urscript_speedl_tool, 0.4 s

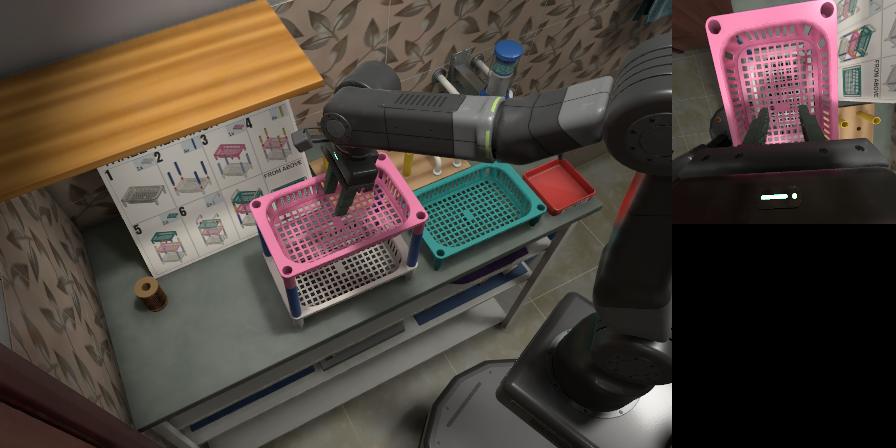R -18 732 535, -23 97 -10, -39 0 92, 41. Camera 1000, -2 83 55, 100 2 0

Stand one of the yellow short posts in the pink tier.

speedl(in_tool([-0.139, 0.078, -0.082, -0.24, 0.30, 0.41]), a=5)
rq_move(161)
